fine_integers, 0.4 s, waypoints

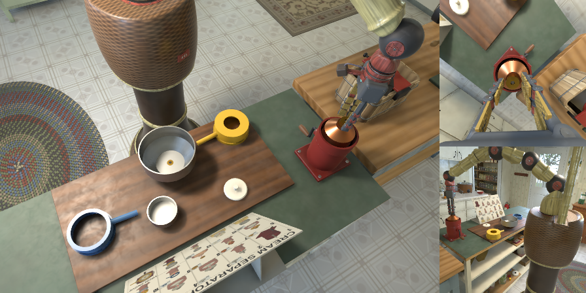R 812 66 236, -1 0 -100, -43 90 0, 43. Base. Camera 847 -585 907, -32 42 -85, 76 64 3
81185,6609,23628,6842,-30579,-23,4308,0,0,0

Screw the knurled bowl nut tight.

81192,6608,23569,19165,-24832,-52,4311,10,9,0
